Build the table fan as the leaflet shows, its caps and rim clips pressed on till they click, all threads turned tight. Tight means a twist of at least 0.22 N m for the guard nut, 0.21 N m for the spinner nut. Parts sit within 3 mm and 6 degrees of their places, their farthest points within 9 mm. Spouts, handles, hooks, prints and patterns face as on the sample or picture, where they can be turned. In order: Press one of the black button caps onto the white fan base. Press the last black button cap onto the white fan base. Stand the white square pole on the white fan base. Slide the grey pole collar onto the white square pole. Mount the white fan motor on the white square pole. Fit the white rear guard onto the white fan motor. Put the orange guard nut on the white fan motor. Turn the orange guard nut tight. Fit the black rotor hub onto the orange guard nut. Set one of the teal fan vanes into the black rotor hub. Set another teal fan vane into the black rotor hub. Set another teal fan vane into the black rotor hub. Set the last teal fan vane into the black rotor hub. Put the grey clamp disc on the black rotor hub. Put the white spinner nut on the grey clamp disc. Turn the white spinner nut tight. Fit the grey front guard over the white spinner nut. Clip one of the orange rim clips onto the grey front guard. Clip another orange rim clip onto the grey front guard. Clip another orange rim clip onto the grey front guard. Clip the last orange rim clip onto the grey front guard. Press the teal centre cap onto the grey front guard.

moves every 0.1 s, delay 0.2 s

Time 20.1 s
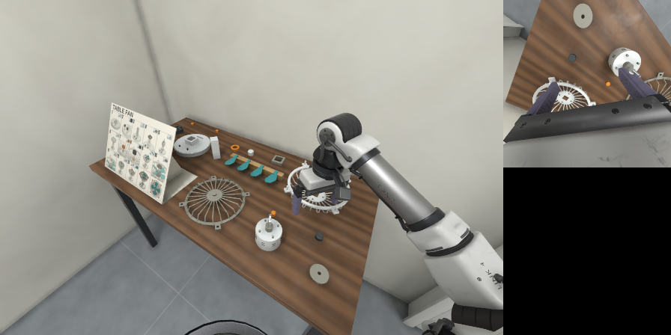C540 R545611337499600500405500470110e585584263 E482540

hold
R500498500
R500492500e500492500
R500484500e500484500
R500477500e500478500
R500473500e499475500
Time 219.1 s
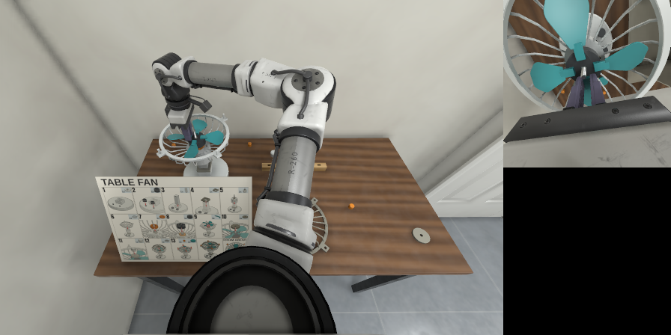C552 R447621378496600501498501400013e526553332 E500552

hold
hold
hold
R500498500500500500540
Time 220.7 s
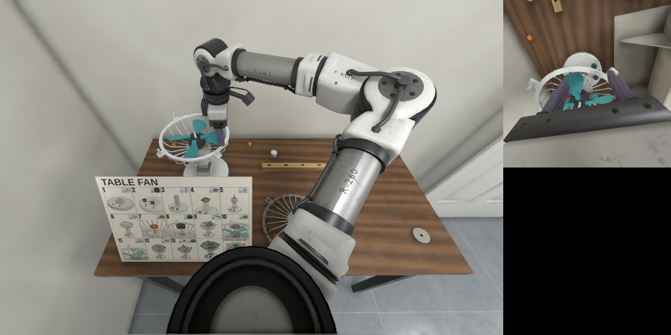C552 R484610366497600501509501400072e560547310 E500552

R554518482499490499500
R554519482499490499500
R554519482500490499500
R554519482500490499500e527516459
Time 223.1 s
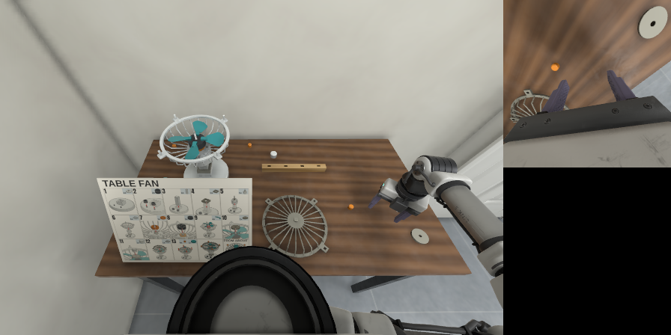C552 R619659321499600500582501443072e591579238 E500552

R553519483500495499500
R551519484
R543516488501498499500
R532511491
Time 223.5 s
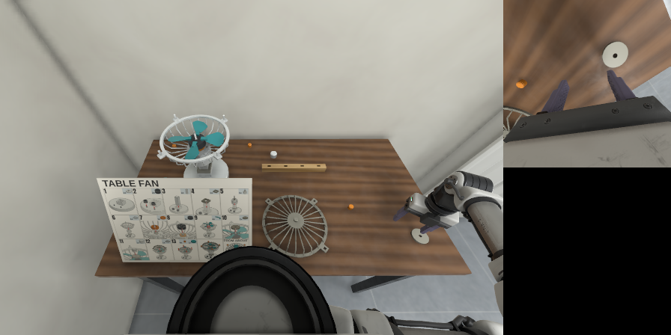C552 R638666314499600500586501448072e591585242 E500552

R517506496
hold
hold
hold
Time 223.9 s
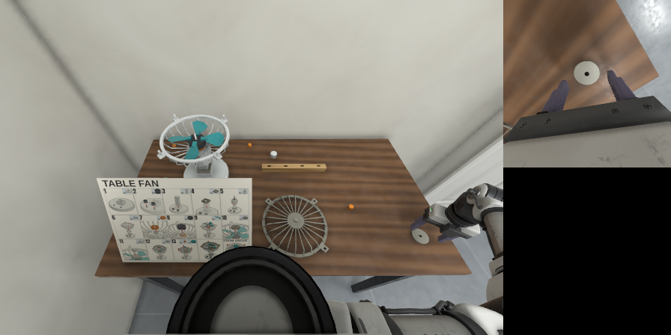C552 R650671310500600500586501450072e591588246 E500552

R499509501
R499517501
R498519501
R499514500
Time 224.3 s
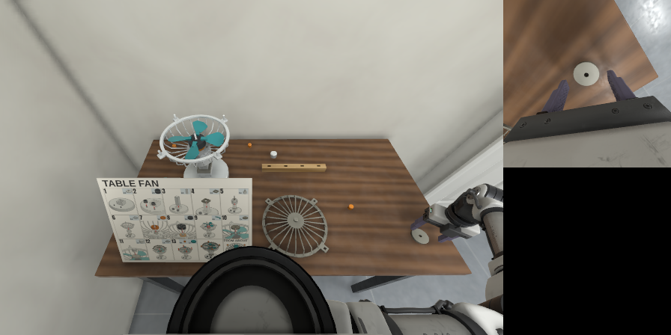C552 R649674311500600500586500450072e591590247 E500552

R500508499
hold
hold
R500500500500500500460
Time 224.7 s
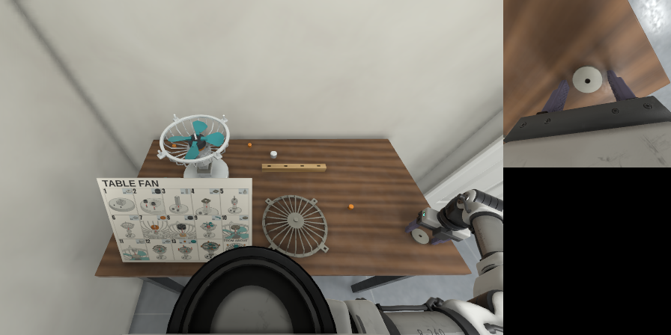C552 R649678310500600500586500450072e591592247 E500552

R500500500500500500460
R500500500500500500460
hold
R500500500500500500460
R500500500500500500490
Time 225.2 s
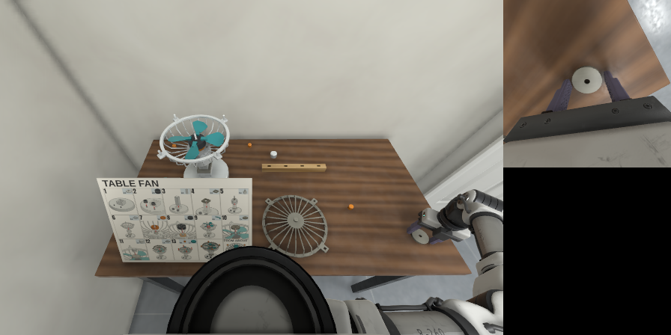C552 R649678310500600500586500450053e591592247 E500552

R500500500500500500490
R500500500500500500490
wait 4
R498489501
R493479502
R480475506
R466479510499498500500
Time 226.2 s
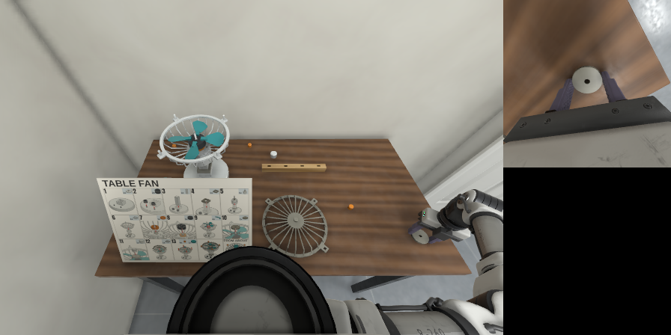C552 R648675311500600500586500450053e591589245 E500552

R456481514499496501500
R451481516500495501500
R449481517500494501500
R448481518500492501500
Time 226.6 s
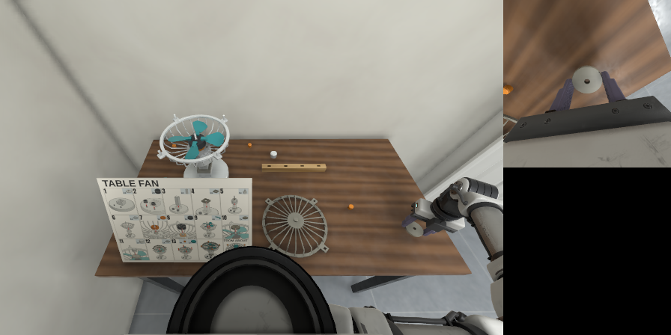C552 R632665316500600500588500453053e591582239 E500552

R448482518499491501500
R448483517500489501500
R448482517500488500500e501492504
R448482517500488500500e500491507
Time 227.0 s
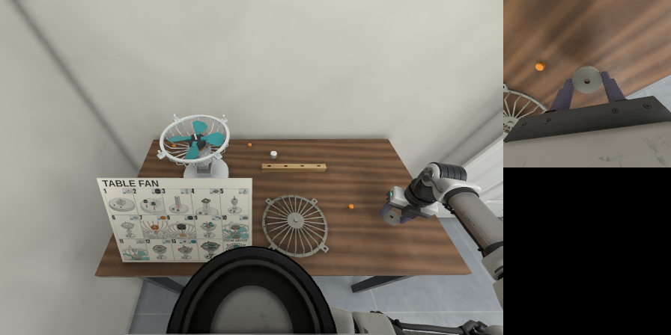C552 R614658323500600500593500463053e591576238 E500552

R448482518500488501500e501491514
R448483518499488501500
R449480518500488501500
R449483516500488500500
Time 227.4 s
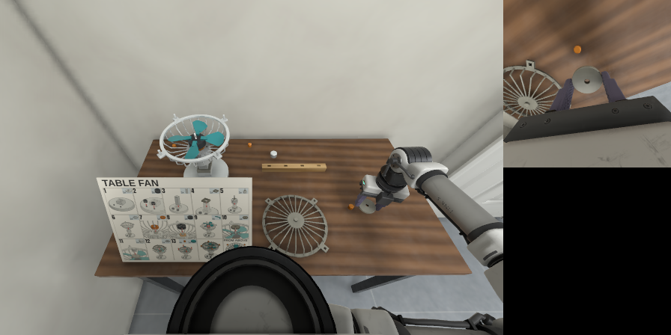C552 R590650331500600500598500481053e591573243 E500552

R449481517500488500500
R449482518500488500500
R449482518500488501500
R449481517500488501500
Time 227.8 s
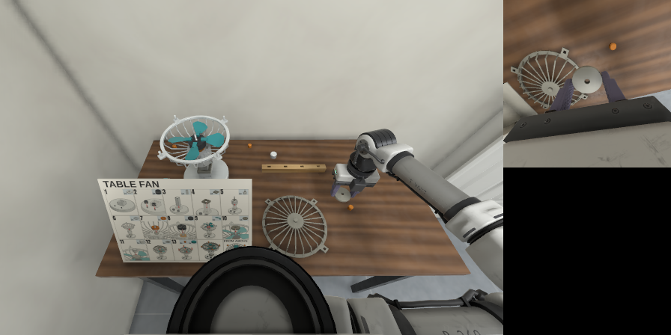C552 R569643338501600500600499498053e591569252 E500552

R449481517500488500500
R448482518500489500500
R449482518500488500500e491495538
R449481518500488500500
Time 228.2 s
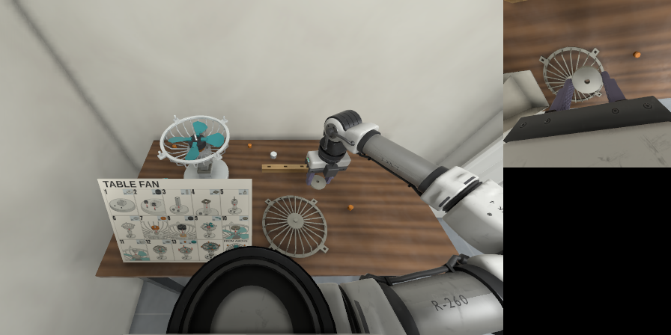C552 R550636344500600500599500513053e589564266 E500552

R449481517500488501500
R449481517500488501500
R449482518500488500500
R448482518500488500500
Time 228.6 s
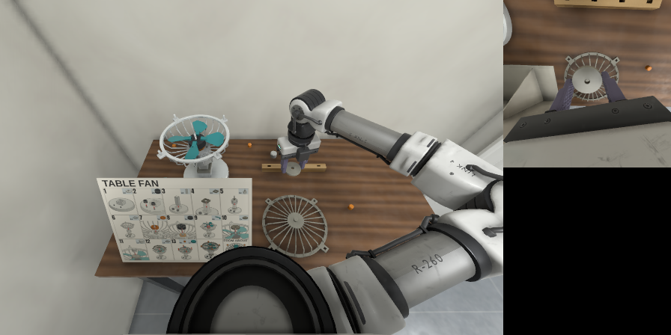C552 R529627351500600500595500530053e583561283 E500552

R448482518500488500500
R449482517500488500500
R449482518500488500500
R448482518500489501500
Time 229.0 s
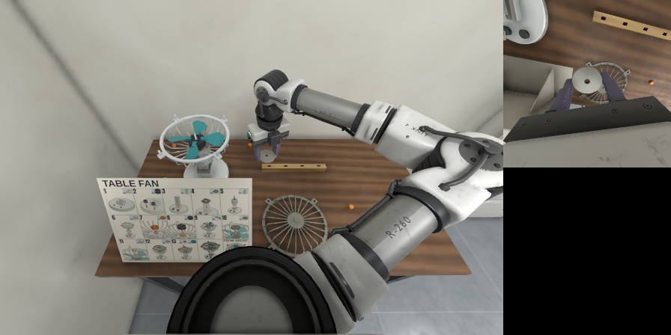C552 R506619360501600500588500548053e572557300 E500552

R448483518500489501500
R448485518501490500500
R447487518501491500500
R447488518500492500500
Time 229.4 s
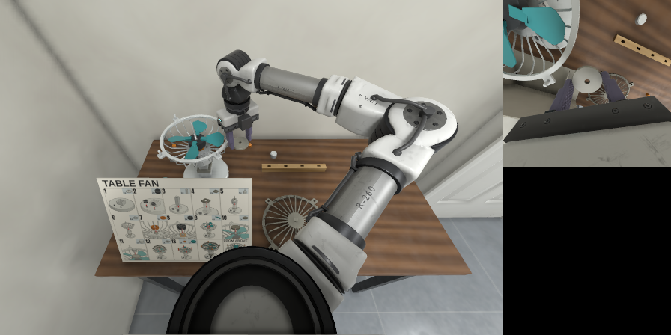C552 R487613366500600499580500560053e557554315 E500552

R447490518500494501500
R448492518501495501500
R456496515501497500500
R466500512
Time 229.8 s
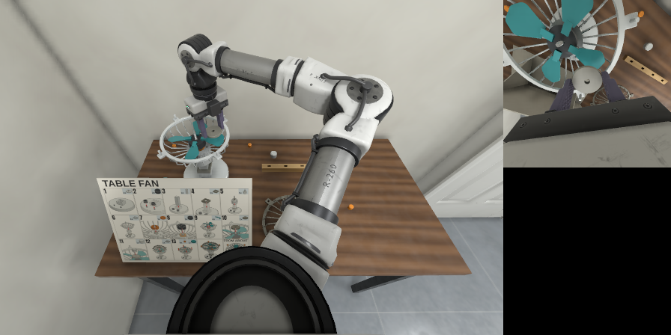C552 R465608373500600499574501567053e539553327 E500552

R480510507
R491517503
R499514501
R500506500
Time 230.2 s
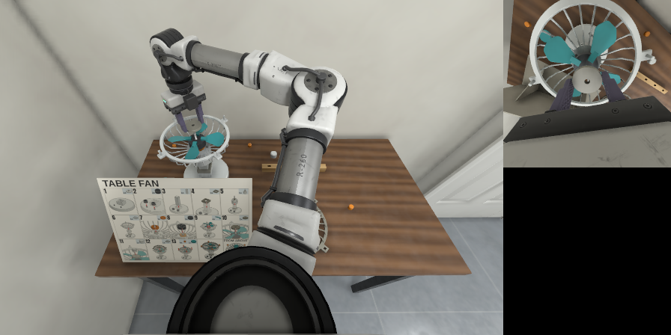C552 R453611378501600500573500569053e529554331 E500552

hold
hold
hold
hold
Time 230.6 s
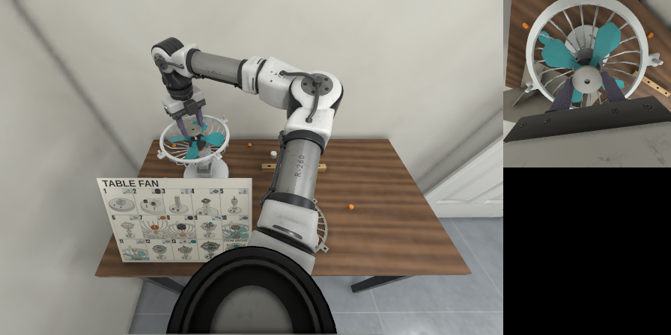C552 R453613378500600500573500569053e529555331 E500552

R501500500
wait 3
R500501500
R500503500500499501500
R500505500
R500506500
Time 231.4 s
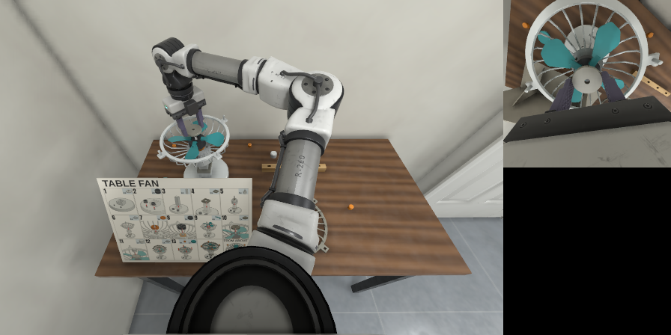C552 R453614378500600500572500569053e530556331 E500552

R500506500
R500506500
R500506500
R500506500
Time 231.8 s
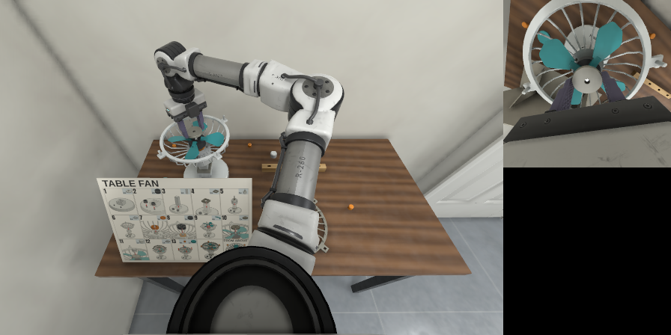C552 R453616378500600500572500569053e530557331 E500552

R500506500
R500506500
R500506500
R500505500
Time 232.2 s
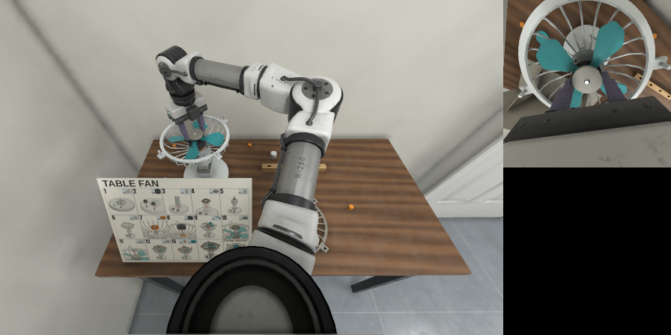C552 R453618378500600500572500569053e530558332 E500552

R500505500
R500506500
R500505500
hold
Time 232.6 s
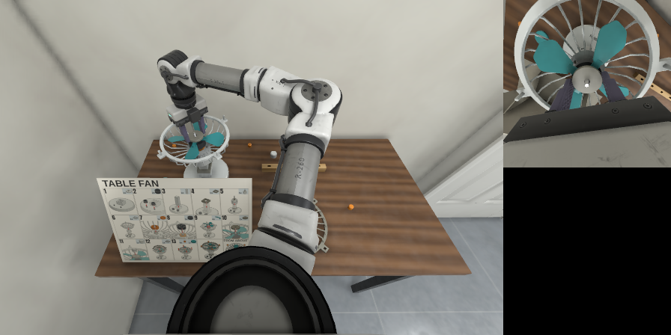C552 R453620378499600500572501569053e531559332 E500552

hold
R500501500
R500500500500500500511
hold
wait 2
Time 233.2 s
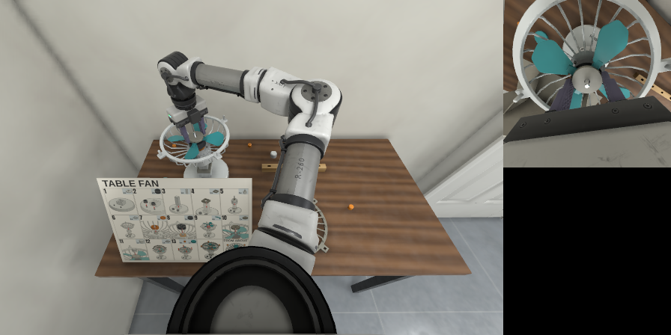C552 R453621378499600500572500569061e531559332 E500552

R500498501
R500487500
R501476500
R507474502
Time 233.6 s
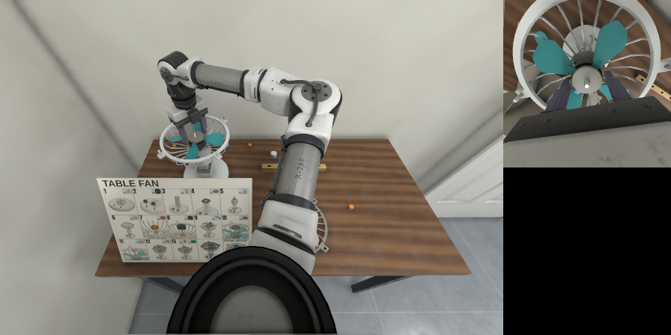C552 R453619378499600500572500569064e530558331 E500552

R516480506500498500500
R531487512500494500500
R544492517500490500500
R552497520500486500500
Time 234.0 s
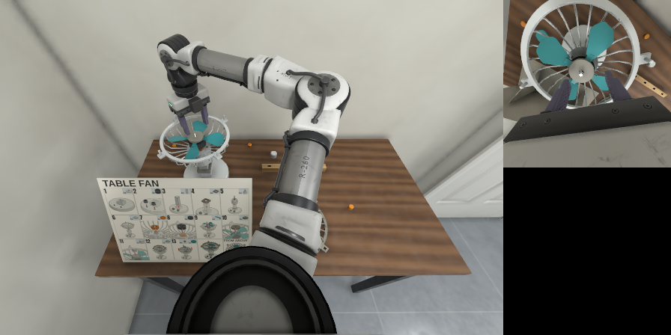C552 R460610380500600500569500572064e534554329 E500552

R555503520500482500484
R554511520500480500500
R551520520500480499500
R545531517500479499500
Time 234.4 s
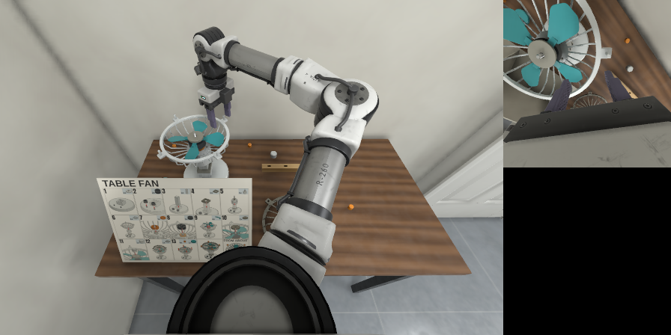C552 R484612389499600500548500588054e545557325 E500552

R541539515500479499500
R537544514500479500500
R535546514500480500500
R533546513500480500500
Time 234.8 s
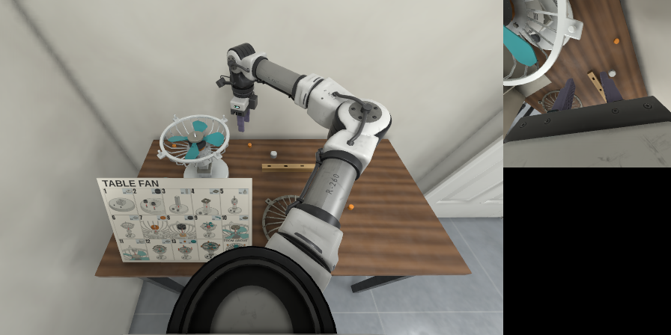C552 R500628395500600500520500598048e552566322 E500552

R534546513501480500500
R534546514501479500500
R534546514500480499500
R534547513500483499500
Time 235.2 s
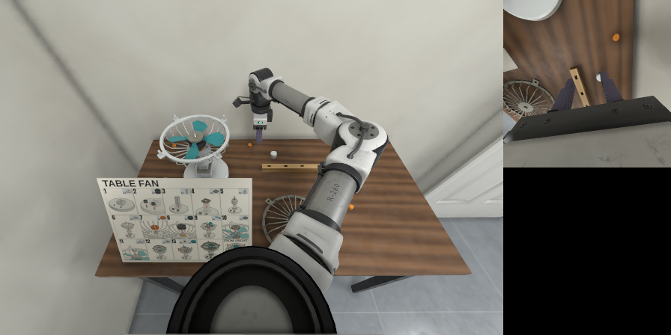C552 R514648401500600500491500600048e555577321 E500552

R532545512501487500500
R526538510501492500500
R519528508
R510515504
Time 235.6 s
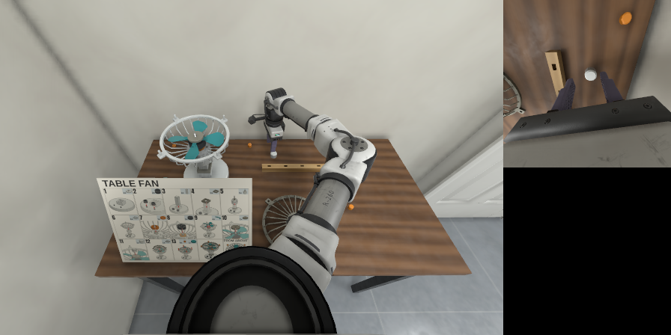C552 R525663404500600500476500597048e554586321 E500552

hold
hold
hold
hold
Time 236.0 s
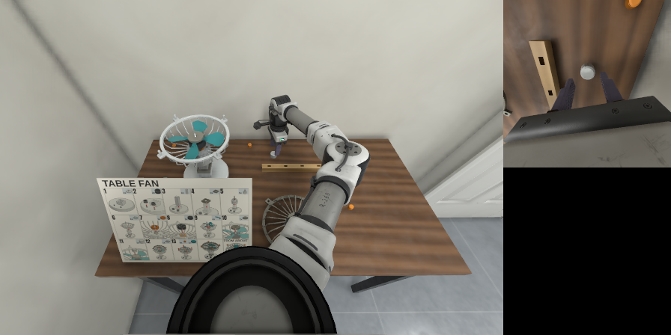C552 R528667405500600500475500597048e553588321 E500552

hold
R499500501
hold
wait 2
R499511500
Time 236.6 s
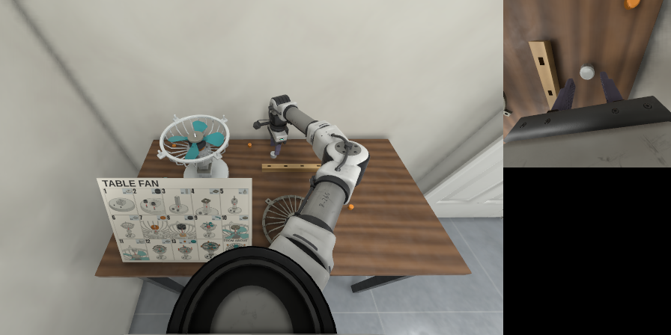C552 R528667406500600500475500597048e553588322 E500552

R499523500
R499526500
R500519501
R500509501
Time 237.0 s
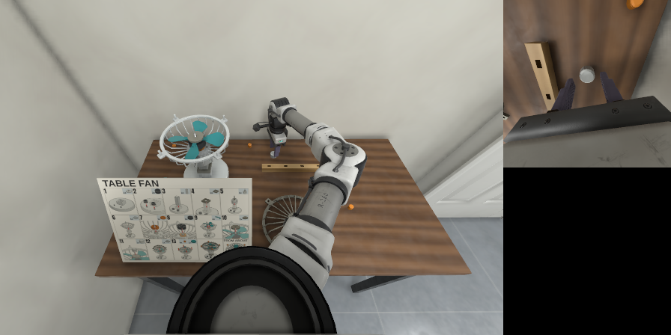C552 R527674406500600500475500597048e551592322 E500552

R500503500
hold
R500500500500500500460
R500500500500500500460
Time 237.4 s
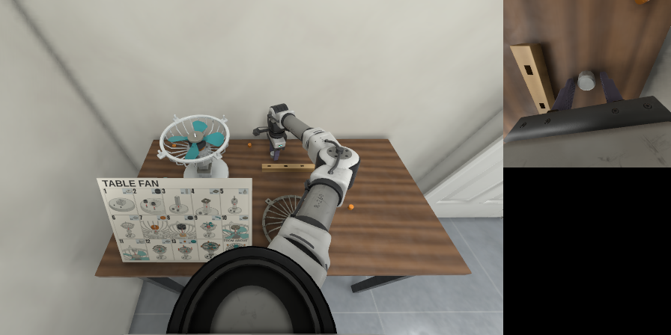C552 R527677406500600500475500597048e551593322 E500552

R500500500500500500460
hold
hold
R500500500500500500465
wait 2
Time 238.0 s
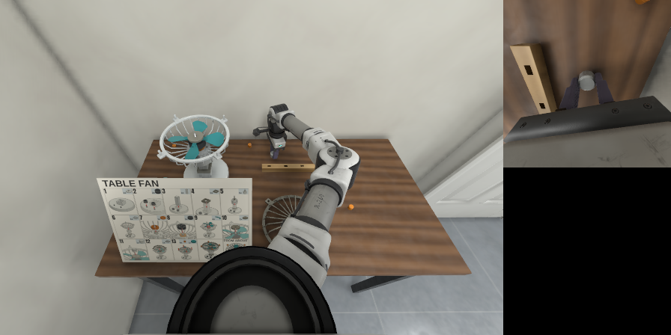C552 R527677406500600500475500597029e551593322 E500552

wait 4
R499488499500499500500
R496474498
R488463495500496500500
R478459491500493500500
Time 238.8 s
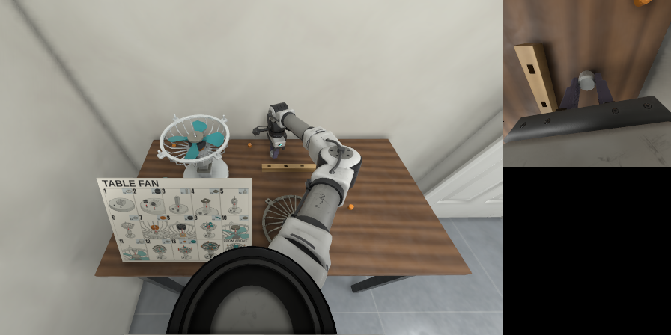C552 R526670405500600500474500597029e552590322 E500552

R472456488499488500500
R469455488499485500500e503479499
R468455488499482500500
R468456488500480500500
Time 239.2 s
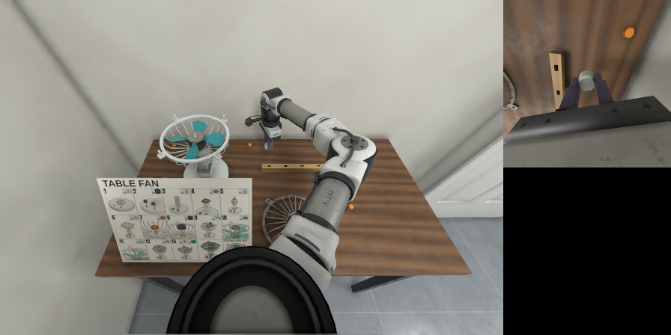C552 R516654402500600500460500592029e554581321 E500552

R469455488500480500500
R469456487499480500500
R468456488499480500500
R468456488500480500500
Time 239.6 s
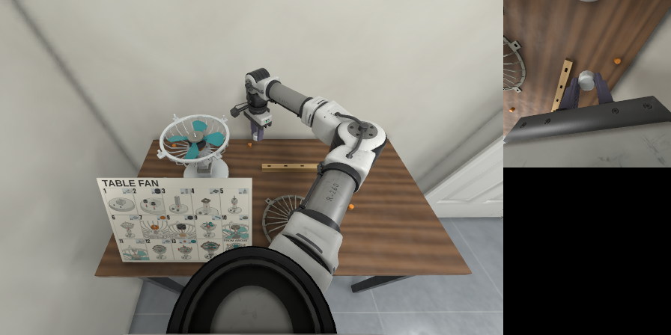C552 R502633396500600500433500575029e553572322 E500552

R467456487500480500500
R466458486499480500500
R462464486499481500500
R458471484500481500500
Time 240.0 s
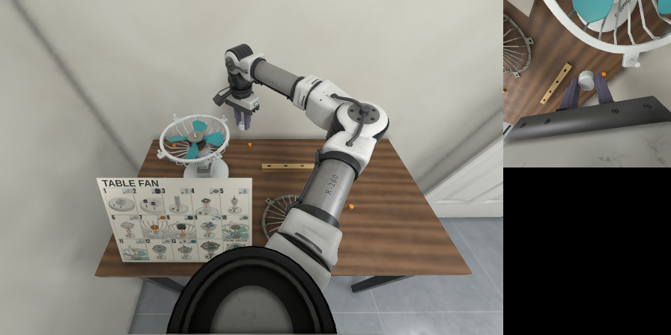C552 R490617392500600500417500556029e549563324 E500552

R453479482500480500500
R450486481500480500500
R448490481500483500500
R450493481500487500500
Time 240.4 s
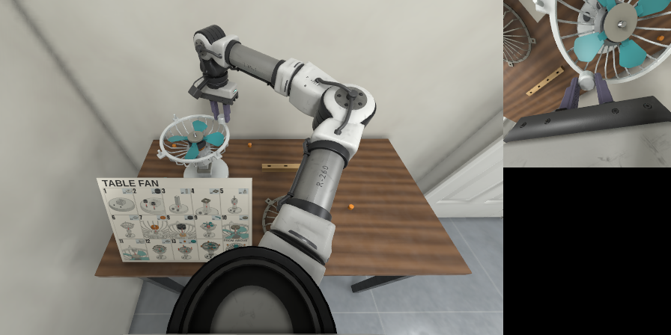C552 R469607384501600501404500528029e540558328 E500552

R460497485499492501500
R472503489500496501500
R485512495
R494519498500499500500
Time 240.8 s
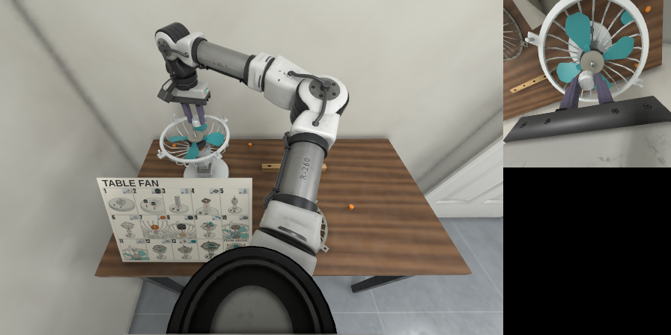C552 R454607378500600501402500517029e531557331 E500552

R499515500
R500506500
hold
hold
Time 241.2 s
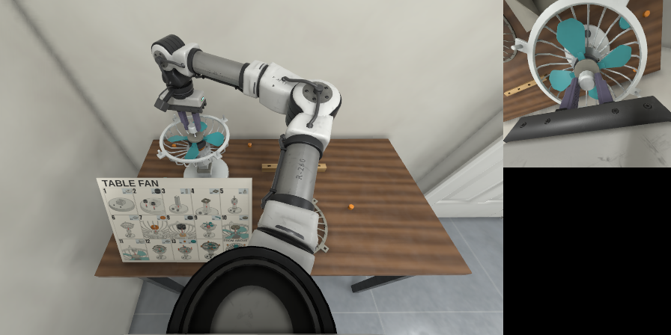C552 R453612378500600500401500517029e530559332 E500552

hold
R500502500
R500504500
R500506500
R500506500
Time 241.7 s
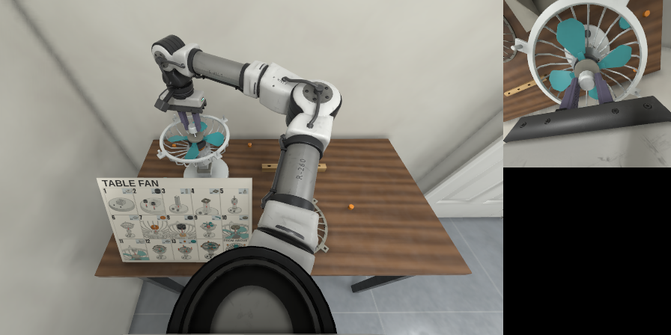C552 R453612378500600500401500517029e530560332 E500552

R500505500
R500505500
R500505500
R500505500
